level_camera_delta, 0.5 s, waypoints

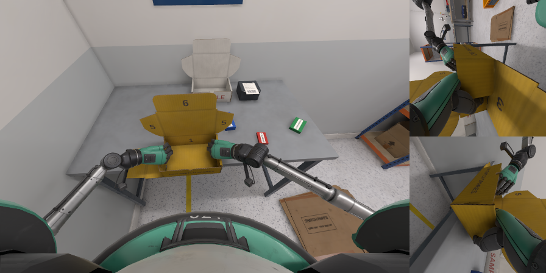R 59 539 332, -3 73 68, -100 1 -5, 6, tips 13 40 123, 21 60 125, 4 61 124, -13 61 121, -27 60 110. L -174 536 316, 13 65 75, -98 -1 18, 0, tips 17 -42 123, 21 -54 126, 3 -50 126, -13 -48 122, -27 -49 108. Base. Head 0 52. Camera 1417, 0 80 60, 100 0 0

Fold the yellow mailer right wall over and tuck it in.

R521503496500503500494t502511496i500495498m500498499r500499500l500499500 L521503501501504499500t500460474i498528485m503513493r501505498l500500500 B500500500 E499500
